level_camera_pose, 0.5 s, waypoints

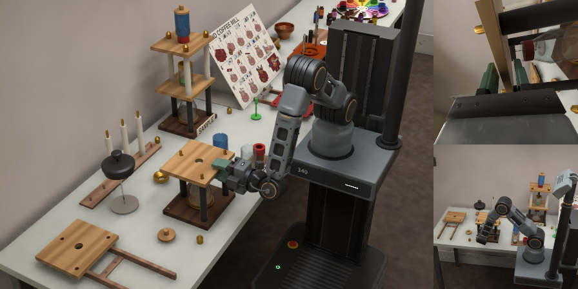R -23 1006 1329, -86 -1 50, 0 100 0, 32. Base. Camera 2006, -1 57 82, 100 3 0
R494752582414499550500600500032 B500500500

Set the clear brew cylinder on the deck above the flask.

R508750579417514553513599493032
